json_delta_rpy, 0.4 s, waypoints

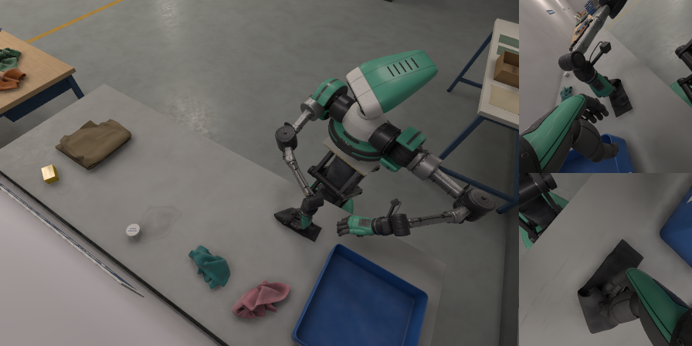R 477 47 47, 19 -66 -72, -21 69 -69, 5, tips 16 38 124, 21 58 125, 4 59 124, -13 54 121, -27 56 109. L 408 273 173, 1 0 -100, -39 92 0, 52, tips 15 -13 124, 21 -81 125, 4 -81 125, -13 -81 121, -27 -83 109. Base. Camera 991 308 1161, -41 -40 -82, -75 66 5

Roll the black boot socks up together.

{"right": {"position": {"x": -2.5, "y": 9.5, "z": -5.4}, "rotation": {"roll": 2.7, "pitch": 0.8, "yaw": 2.0}, "grip": 0.00, "thumb": {"thumb_x": 0.0, "thumb_y": 5.2, "thumb_z": -2.1}, "index": {"index_x": 0.0, "index_y": -4.0, "index_z": -1.0}, "middle": {"middle_x": 0.1, "middle_y": -1.7, "middle_z": -0.7}, "ring": {"ring_x": 0.0, "ring_y": 2.0, "ring_z": 0.0}, "little": {"little_x": -1.0, "little_y": 2.0, "little_z": 0.0}}, "left": {"position": {"x": 0.0, "y": -0.1, "z": 0.0}, "thumb": {"thumb_x": 0.1, "thumb_y": 0.3, "thumb_z": 0.0}, "index": {"index_x": 0.0, "index_y": 0.1, "index_z": 0.0}, "middle": {"middle_x": 0.0, "middle_y": -0.5, "middle_z": 0.3}, "ring": {"ring_x": 0.0, "ring_y": 0.6, "ring_z": 0.0}, "little": {"little_x": -0.1, "little_y": 0.0, "little_z": 0.0}}}
